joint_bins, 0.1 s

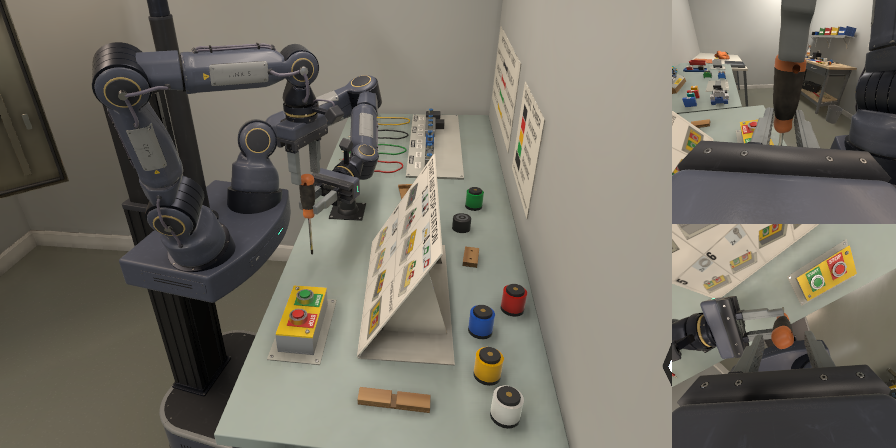R joints -15 7 18 98 -19 88 -129, 353 -123 302, -1 -1 -100, -26 -97 1, 56. L joints 30 64 63 113 26 32 71, 354 -113 216, -25 -97 -7, -97 25 2, 28. Torso joints 521. Base. Camera 757 -1015 769, -31 80 -52, 94 33 -4

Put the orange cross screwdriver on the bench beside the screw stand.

132 123 125 124 128 134 131 129 131 126 128 129 127 130 127 1 128 128 128 128
